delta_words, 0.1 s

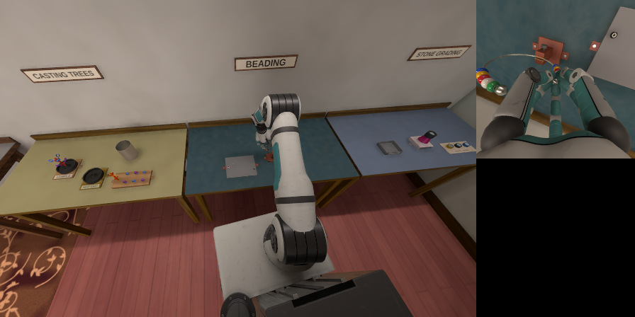R 186 858 719, 29 96 4, -78 21 58, 10, tips 0 -14 147, 13 -4 147, 7 10 147, -7 11 147, -13 -4 147. Camera 1799, 0 81 58, 100 0 0

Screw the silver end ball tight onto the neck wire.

R right 0 close 10t500509496i490503494m494492495r506492495l508502495
